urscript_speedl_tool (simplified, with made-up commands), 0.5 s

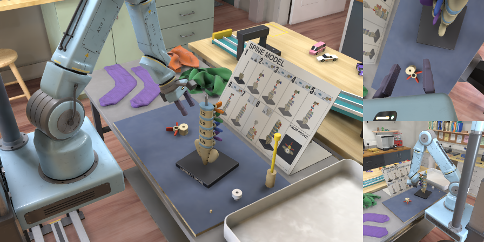R -3 705 1049, 47 86 -21, -40 -1 -92, 51. Base. Camera 871, -1 58 82, 100 2 0

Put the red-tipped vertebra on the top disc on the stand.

speedl(in_tool([-0.130, -0.100, 0.105, 0.29, 0.01, -0.46]), a=5)
rq_move(75)
set_base([0.000, 0.000, 0.000])
